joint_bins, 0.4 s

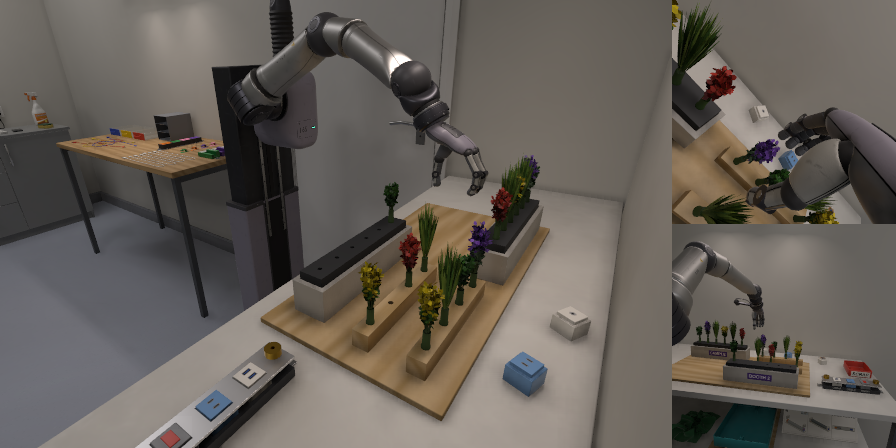R joints 128 -12 -28 69 -126 35 143, 664 -195 232, -1 -1 -100, 100 0 -1, 58, tips 13 4 105, 18 75 106, 4 74 105, -11 75 102. Torso joints 799. Base. Camera 900 -848 453, -57 71 -41, 79 61 -3

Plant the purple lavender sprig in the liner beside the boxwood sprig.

65 150 109 45 126 137 155 183 128 128 128 128 128 128 128 128 128 128 128 128 128 128 128 128
